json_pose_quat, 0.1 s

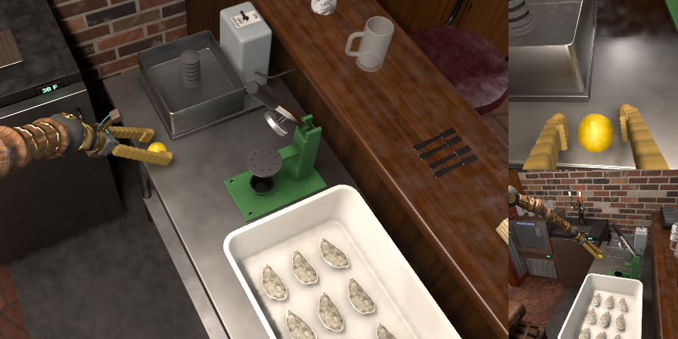R 696 727 31, 68 12 -72, 17 -99 0, 72. Camera 463 -164 1321, 29 46 -84, 88 -46 5
{"arm": {"position": [0.696, 0.727, 0.031], "rotation": [0.033, -0.925, -0.078, -0.369], "gripper": 0.072}}

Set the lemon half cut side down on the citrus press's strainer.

{"arm": {"position": [0.697, 0.727, 0.029], "rotation": [0.034, -0.925, -0.078, -0.370], "gripper": 0.041}}
